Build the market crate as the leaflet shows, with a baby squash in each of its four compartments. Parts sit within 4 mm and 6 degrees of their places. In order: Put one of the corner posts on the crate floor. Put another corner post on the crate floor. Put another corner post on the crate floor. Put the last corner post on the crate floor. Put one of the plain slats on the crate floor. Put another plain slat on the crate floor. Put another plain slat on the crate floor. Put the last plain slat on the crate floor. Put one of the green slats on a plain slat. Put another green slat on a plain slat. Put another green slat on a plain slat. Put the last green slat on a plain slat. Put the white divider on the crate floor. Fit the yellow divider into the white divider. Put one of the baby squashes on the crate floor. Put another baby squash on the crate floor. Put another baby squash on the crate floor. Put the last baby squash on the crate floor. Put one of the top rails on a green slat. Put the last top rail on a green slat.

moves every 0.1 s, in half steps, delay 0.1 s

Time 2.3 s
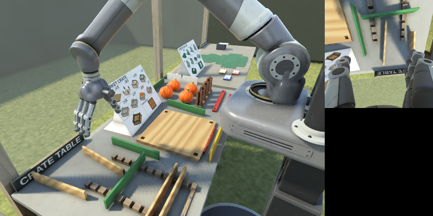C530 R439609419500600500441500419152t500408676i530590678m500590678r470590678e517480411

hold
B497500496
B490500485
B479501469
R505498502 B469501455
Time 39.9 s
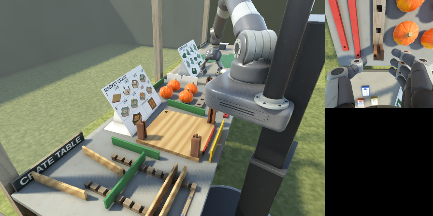C530 R589628594496600502411495545059t500457676i530539678m500540678r470540678e585501513

R499548498t500512500i500489500m500488500r500488500
R500562500t500511500i500489500m500487500r500488500
R500558500t500511500i500489500m500489500r500489500
R500544500t500510500i500496500m500494499r500495500
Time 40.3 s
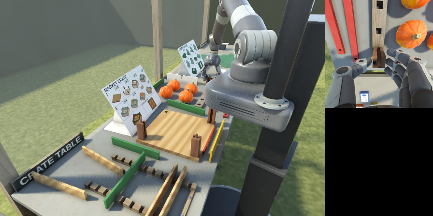C530 R589640594496600502411495545032t500471676i530525678m500526679r470525678e586508517

R499524498t500499500i500496500m500499499r500496500
R500512500t500504498i500499499m500494498r500498499
Rt500514495i500493498m500488497r500493498
Rt500525490i500489496m500483495r500489496
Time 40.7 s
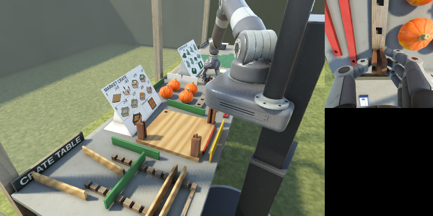C530 R589643594496600502411495545030t500472675i530521677m500526678r470520677e586511518

Rt500527489i500488496m500482494r500488496
Ri500491497m500478493r500491497
R500496500t500519493i500496499m500474492r500496499
R499480498t500514495m500474493
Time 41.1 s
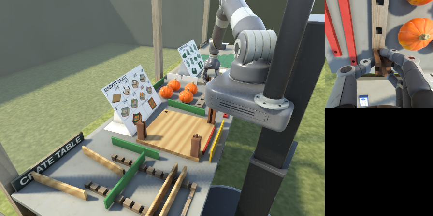C530 R589643594495600502411495545028t500480673i530510673m500532679r470509674e586510517

R499456498t500512496i500501501m500477494r500501501
R495428489t500510497i500503502m500478495r500503502
R486412476t500508498i500504502m500480495r500504502
R467418443t500507498i500504502m500481495r500504501
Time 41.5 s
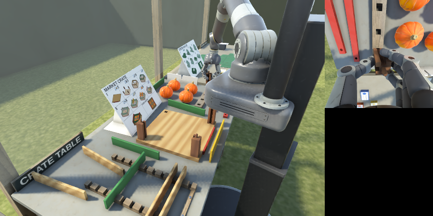C530 R588629592495600503411495544029t500479675i530512675m500531680r470511675e585499512

R450438407t500505498i500504501m500483495r500504501
R438464388t500504498i500504501m500484496
R435484381t500503499m500485496r500503501e460428442
R428496381t500505498m500483495
